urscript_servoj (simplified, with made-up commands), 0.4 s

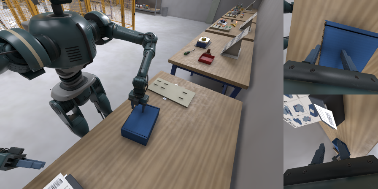R joints 40 107 -123 113 -121 -56 109, 214 -429 138, 84 38 -38, -48 22 -85, 36. L joints 81 20 -110 96 80 -70 -8, 404 52 89, -3 2 -100, 100 4 -3, 60. Torso joints 468. Base. Camera 632 -442 697, -29 69 -67, 90 43 5
right: servoj([0.7020, 1.8728, -2.1507, 1.9644, -2.1178, -0.9753, 1.9082])
right: rq_move(171)
left: servoj([1.4212, 0.3506, -1.9229, 1.6842, 1.4023, -1.2145, -0.1421])
left: rq_move(117)
set_torso([0.468])
set_base([0.000, 0.000, 0.0000])

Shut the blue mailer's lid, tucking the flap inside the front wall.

right: servoj([0.6776, 1.8865, -2.1613, 1.8179, -2.2502, -1.0802, 1.9180])
left: servoj([1.4169, 0.3478, -1.9256, 1.6784, 1.4030, -1.2135, -0.1441])
set_base([0.000, 0.000, 0.0002])
